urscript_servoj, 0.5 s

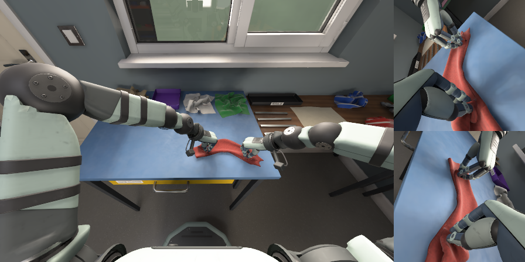R joints 150 57 22 127 25 -12 -80, 421 -210 843, -1 0 -100, 58 82 -1, 0, tips 11 31 105, 14 43 106, 4 43 106, -11 38 103. L joints 133 7 38 107 1 -12 -57, 451 -51 843, 1 0 -100, -28 96 0, 0, tips 11 -30 105, 17 -41 105, 3 -40 106, -11 -38 102. Torso joints 598. Base. Head 0 49. Camera 132 -1 1329, 66 0 -75, 0 -100 0
servoj([2.6222, 0.9889, 0.3778, 2.2116, 0.4384, -0.2115, -1.3964]) # right
rq_move(255) # right
set_thumb([0.011, 0.031, 0.105]) # right
set_index([0.014, 0.043, 0.106]) # right
set_middle([0.004, 0.043, 0.106]) # right
set_ring([-0.011, 0.038, 0.103]) # right
servoj([2.3130, 0.1140, 0.6599, 1.8602, 0.0122, -0.2044, -0.9946]) # left
rq_move(255) # left
set_thumb([0.011, -0.030, 0.105]) # left
set_index([0.017, -0.041, 0.105]) # left
set_middle([0.003, -0.040, 0.106]) # left
set_ring([-0.011, -0.038, 0.102]) # left
set_torso([0.598])
set_base([0.000, 0.000, 0.0000])
set_head([0.0007, 0.8493])

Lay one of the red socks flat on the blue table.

servoj([2.6269, 1.0000, 0.3673, 2.2246, 0.4404, -0.2012, -1.4039]) # right
set_thumb([0.016, 0.055, 0.096]) # right
set_index([0.016, 0.030, 0.101]) # right
set_middle([0.004, 0.036, 0.102]) # right
servoj([2.3101, 0.1131, 0.6582, 1.8752, 0.0109, -0.1880, -0.9960]) # left
set_thumb([0.015, -0.054, 0.096]) # left
set_index([0.016, -0.028, 0.099]) # left
set_middle([0.004, -0.034, 0.102]) # left
set_base([0.000, 0.000, 0.0001])
